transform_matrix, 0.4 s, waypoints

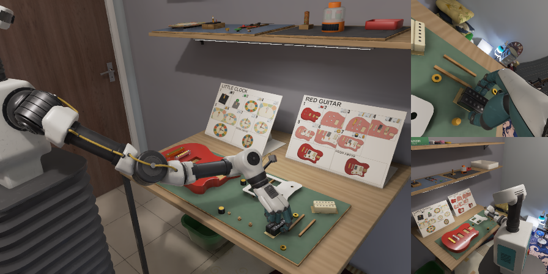R 407 -695 818, 0 0 -100, -24 -97 0, 41, tips 15 18 124, 24 75 125, 6 75 125, -10 40 66, -21 39 60. Base. Camera -356 -1018 1504, 72 55 -41, 58 -81 -8
matrix: 0.971 -0.241 0.000 0.407 -0.241 -0.971 0.000 -0.695 0.000 0.000 -1.000 0.818; gripper: 0.041; thumb: 0.015 0.018 0.124; index: 0.024 0.075 0.125; middle: 0.006 0.075 0.125; ring: -0.010 0.040 0.066; little: -0.021 0.039 0.060
base: 0.000 0.000 0.000

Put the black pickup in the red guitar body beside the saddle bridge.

matrix: 0.971 -0.240 0.001 0.407 -0.240 -0.971 -0.002 -0.695 0.001 0.002 -1.000 0.818; gripper: 0.021; thumb: 0.015 0.019 0.125; index: 0.023 0.072 0.125; middle: 0.006 0.070 0.125; ring: -0.010 0.040 0.065; little: -0.021 0.039 0.059
